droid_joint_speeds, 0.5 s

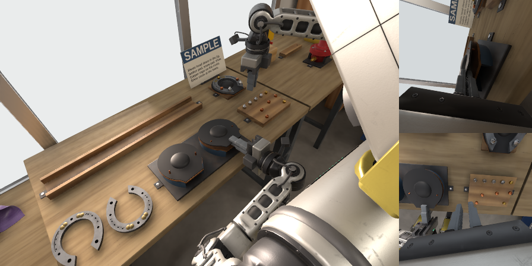R joints 98 44 -89 89 -84 97 -159, 490 -226 167, 0 0 -100, 41 -91 0, 14. L joints 22 -5 -80 95 -63 -93 -13, 403 -80 59, 99 12 -12, -12 -1 -99, 3. Torso joints 405. Base. Camera 62 246 582, 60 -35 -72, -56 -83 -6

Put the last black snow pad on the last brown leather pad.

[0.00, 0.00, 0.00, 0.00, 0.00, 0.00, 0.00, 0.87, 0.00, 0.01, 0.00, 0.01, 0.01, 0.01, 0.00, 0.84, 0.000, 0.000, 0.000, 0.000]
